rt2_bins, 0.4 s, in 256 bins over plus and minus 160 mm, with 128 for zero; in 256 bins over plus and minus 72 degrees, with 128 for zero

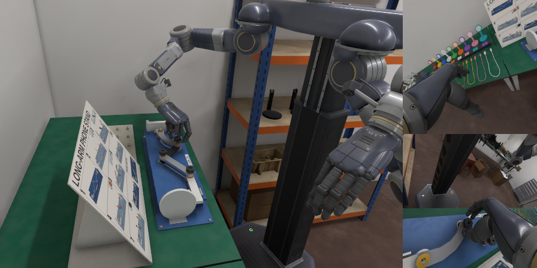R 362 -213 98, 0 1 -100, -63 78 0, 34, tips 15 22 124, 24 72 125, 6 71 125, -10 41 62, -21 40 57. L 338 397 279, 0 0 -100, -100 0 0, 96, tips 15 12 123, 21 -106 124, 4 -106 125, -13 -107 122, -28 -104 102. Base. Camera 781 629 613, -47 -75 -47, -87 50 6

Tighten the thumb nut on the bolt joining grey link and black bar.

0 128 127 128 128 128 212 164 128 128 128 128 128 128 128 128 128 128 128 129 127 128 129 128 128 128 128 128 128 0 128 128 128 128 128 128 128 128 128 128 128 128 128 128 128 128 128 128
